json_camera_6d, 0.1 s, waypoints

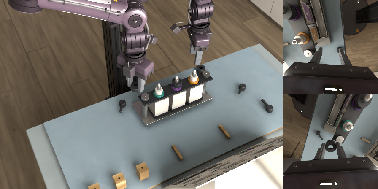R -20 -30 1251, 1 67 74, 82 42 -38, 34. L 197 -141 1377, 1 67 74, -17 -73 66, 51. Base. Camera 1933, -1 -67 -74
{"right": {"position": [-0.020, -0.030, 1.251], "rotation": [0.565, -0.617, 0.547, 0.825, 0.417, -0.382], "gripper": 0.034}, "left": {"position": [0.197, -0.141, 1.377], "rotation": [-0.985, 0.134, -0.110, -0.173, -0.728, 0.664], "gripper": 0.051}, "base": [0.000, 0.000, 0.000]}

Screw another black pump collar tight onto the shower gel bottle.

{"right": {"position": [0.020, -0.050, 1.228], "rotation": [0.309, -0.710, 0.632, 0.951, 0.225, -0.212], "gripper": 0.022}, "left": {"position": [0.217, -0.143, 1.420], "rotation": [-0.899, 0.331, -0.287, -0.438, -0.664, 0.606], "gripper": 0.051}, "base": [0.000, 0.000, 0.000]}
